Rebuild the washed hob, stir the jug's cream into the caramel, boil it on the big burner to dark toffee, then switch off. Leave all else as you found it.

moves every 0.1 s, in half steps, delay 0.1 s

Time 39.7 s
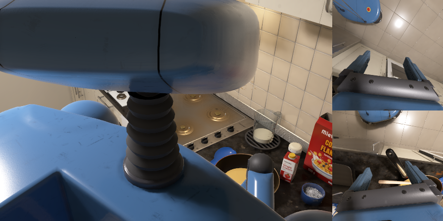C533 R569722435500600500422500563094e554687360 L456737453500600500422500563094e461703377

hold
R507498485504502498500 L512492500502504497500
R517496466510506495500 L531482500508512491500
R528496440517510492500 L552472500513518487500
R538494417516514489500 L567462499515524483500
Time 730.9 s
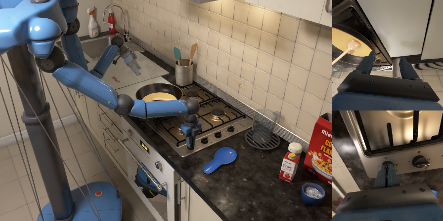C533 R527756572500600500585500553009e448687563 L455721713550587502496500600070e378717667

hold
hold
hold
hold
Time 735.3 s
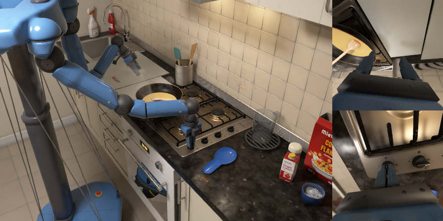C533 R527756572500600500585500553009e448687563 L455721713550587502496500600070e378717667

hold
hold
hold
hold
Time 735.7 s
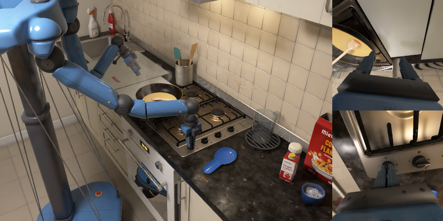C533 R527756572500600500585500553009e448687563 L455721713550587502496500600070e378717667

hold
hold
hold
hold
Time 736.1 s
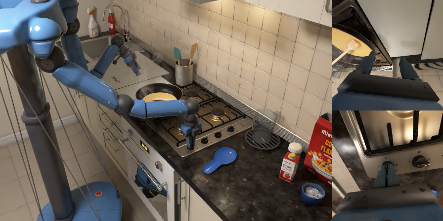C533 R527756572500600500585500553009e448687563 L455721713550587502496500600070e378717667

hold
hold
hold
hold
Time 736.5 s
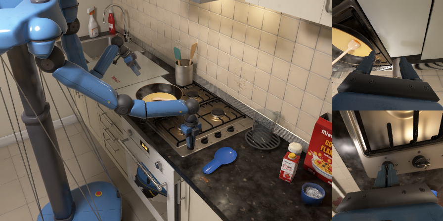C533 R527756572500600500585500553009e448687563 L455721713550587502496500600070e378717667

hold
hold
hold
hold
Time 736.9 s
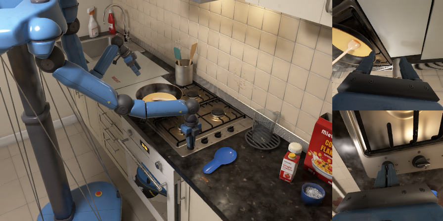C533 R527756572500600500585500553009e448687563 L455721713550587502496500600070e378717667

hold
hold
hold
hold
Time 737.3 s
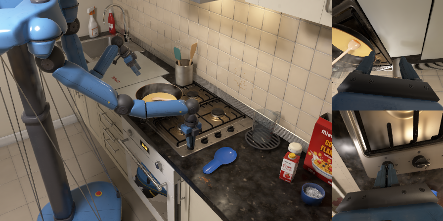C533 R527756572500600500585500553009e448687563 L455721713550587502496500600070e378717667

hold
hold
hold
hold
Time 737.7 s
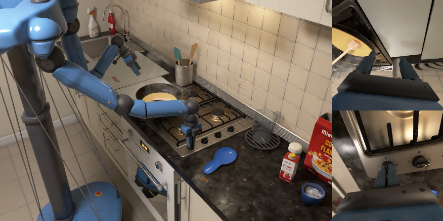C533 R527756572500600500585500553009e448687563 L455721713550587502496500600070e378717667

hold
hold
hold
hold
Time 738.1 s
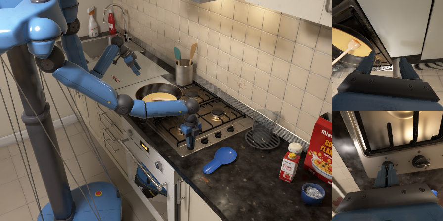C533 R527756572500600500585500553009e448687563 L455721713550587502496500600070e378717667

hold
hold
hold
hold
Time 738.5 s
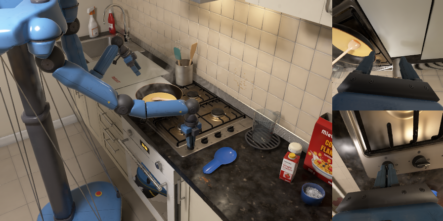C533 R527756572500600500585500553009e448687563 L455721713550587502496500600070e378717667

hold
hold
hold
hold
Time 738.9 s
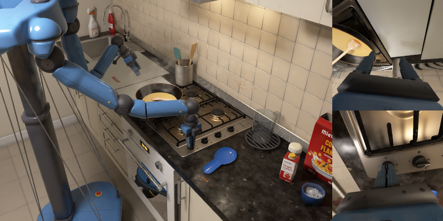C533 R527756572500600500585500553009e448687563 L455721713550587502496500600070e378717667

hold
hold
hold
hold
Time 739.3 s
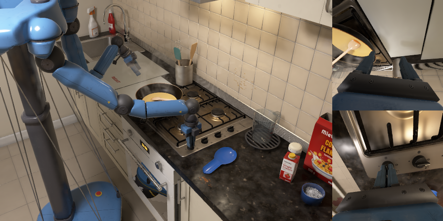C533 R527756572500600500585500553009e448687563 L455721713550587502496500600070e378717667

hold
hold
hold
hold
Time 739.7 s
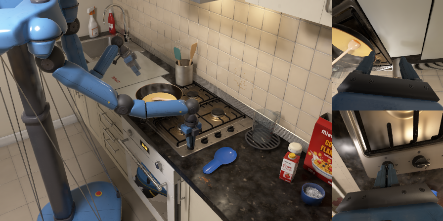C533 R527756572500600500585500553009e448687563 L455721713550587502496500600070e378717667

hold
hold
hold
hold
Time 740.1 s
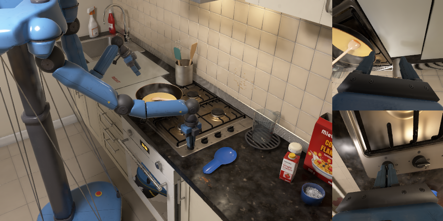C533 R527756572500600500585500553009e448687563 L455721713550587502496500600070e378717667

hold
hold
hold
hold
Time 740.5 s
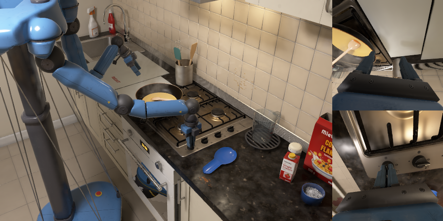C533 R527756572500600500585500553009e448687563 L455721713550587502496500600070e378717667

hold
hold
hold
hold
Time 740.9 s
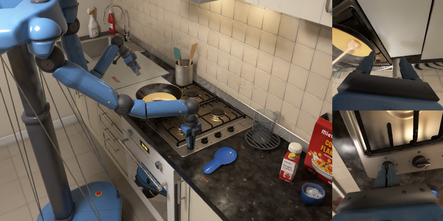C533 R527756572500600500585500553009e448687563 L455721713550587502496500600070e378717667

hold
hold
hold
hold
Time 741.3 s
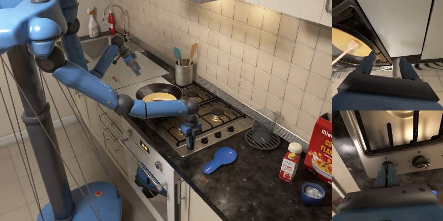C533 R527756572500600500585500553009e448687563 L455721713550587502496500600070e378717667

hold
hold
hold
hold
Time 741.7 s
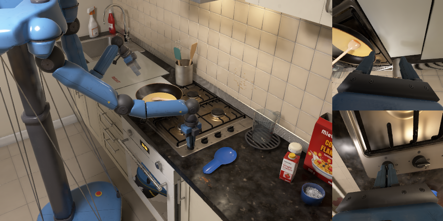C533 R527756572500600500585500553009e448687563 L455721713550587502496500600070e378717667

hold
hold
hold
hold
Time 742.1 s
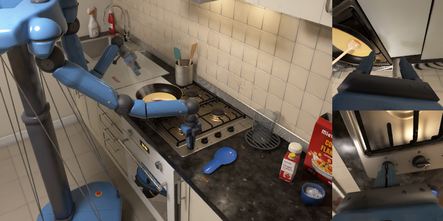C533 R527756572500600500585500553009e448687563 L455721713550587502496500600070e378717667

hold
hold
hold
hold
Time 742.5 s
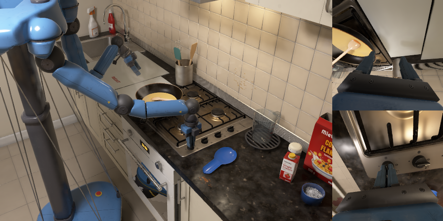C533 R527756572500600500585500553009e448687563 L455721713550587502496500600070e378717667

hold
hold
hold
hold
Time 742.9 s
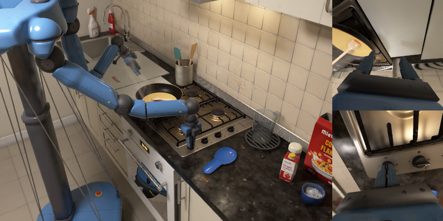C533 R527756572500600500585500553009e448687563 L455721713550587502496500600070e378717667

hold
hold
hold
hold
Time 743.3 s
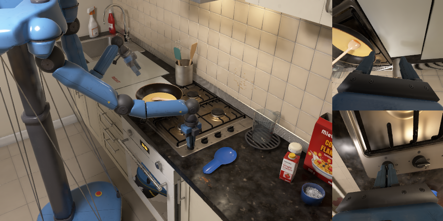C533 R527756572500600500585500553009e448687563 L455721713550587502496500600070e378717667

hold
hold
hold
hold
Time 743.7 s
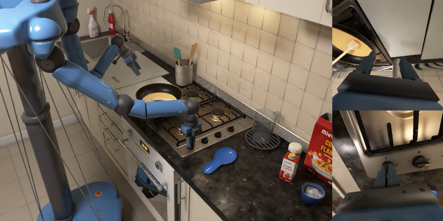C533 R527756572500600500585500553009e448687563 L455721713550587502496500600070e378717667

hold
hold
hold
hold
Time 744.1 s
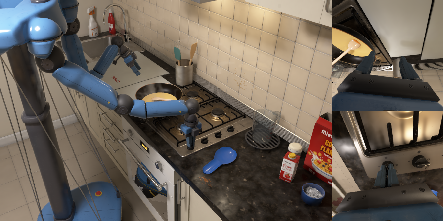C533 R527756572500600500585500553009e448687563 L455721713550587502496500600070e378717667

hold
hold
hold
hold
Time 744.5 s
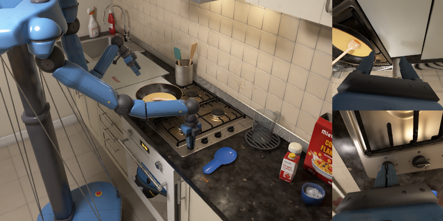C533 R527756572500600500585500553009e448687563 L455721713550587502496500600070e378717667

hold
hold
hold
hold
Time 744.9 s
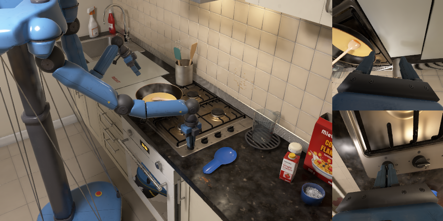C533 R527756572500600500585500553009e448687563 L455721713550587502496500600070e378717667

hold
hold
hold
hold
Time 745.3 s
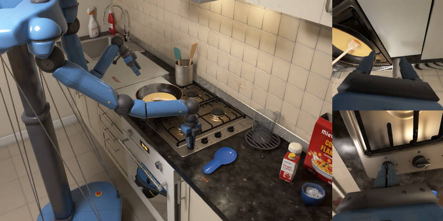C533 R527756572500600500585500553009e448687563 L455721713550587502496500600070e378717667

hold
hold
hold
hold
